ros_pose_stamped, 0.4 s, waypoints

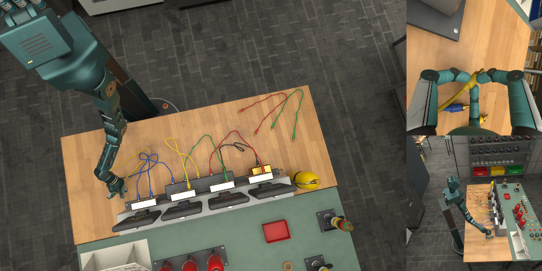R 355 -404 49, 23 -55 -80, -65 -70 30, 16, tips 0 -17 136, 12 7 135, -16 9 136. Base. Camera 571 112 1482, -11 9 -99, 62 78 0
pose: {position: {x: 0.3553, y: -0.4041, z: 0.0491}, orientation: {x: 0.898, y: -0.307, z: 0.209, w: 0.237}}
gripper: {position: 0.0156}
thumb: {thumb_x: 0.0000, thumb_y: -0.0168, thumb_z: 0.1358}
index: {index_x: 0.0115, index_y: 0.0066, index_z: 0.1350}
middle: {middle_x: -0.0158, middle_y: 0.0091, middle_z: 0.1362}
base: {forward: 0.0000, left: 0.0000, turn_left: 0.000}

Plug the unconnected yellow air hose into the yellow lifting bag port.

pose: {position: {x: 0.3480, y: -0.4065, z: 0.0524}, orientation: {x: 0.890, y: -0.315, z: 0.213, w: 0.251}}
gripper: {position: 0.0005}
thumb: {thumb_x: 0.0000, thumb_y: -0.0125, thumb_z: 0.1331}
index: {index_x: 0.0112, index_y: 0.0047, index_z: 0.1345}
middle: {middle_x: -0.0103, middle_y: 0.0026, middle_z: 0.1311}
